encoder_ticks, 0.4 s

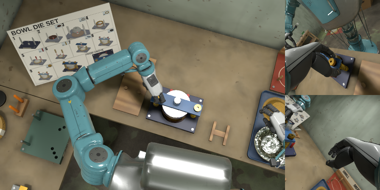R joints 46 95 -64 137 11 -9 69, 411 -257 250, 40 31 -86, 71 48 51, 19, tips 15 30 125, 23 64 125, 6 64 125. L joints 65 45 -66 98 106 -85 -78, 395 168 159, 0 -1 -100, 58 82 -1, 49, tips 15 -16 125, 24 -78 126, 6 -82 126. Torso joints 352. Base. Camera 18 75 1489, 26 9 -96, 30 -95 -1
2569,3132,1322,3602,2172,1941,2837,19,15,30,125,23,64,125,6,64,125,2787,2559,1294,3160,3251,1076,1164,49,15,-16,125,24,-78,126,6,-82,126,352,0,0,2048

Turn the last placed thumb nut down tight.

2567,3131,1323,3598,2175,1944,2834,19,15,30,125,23,64,125,6,63,125,2802,2548,1304,3072,3257,1032,1102,45,15,-16,125,24,-78,126,7,-75,125,352,0,0,2048
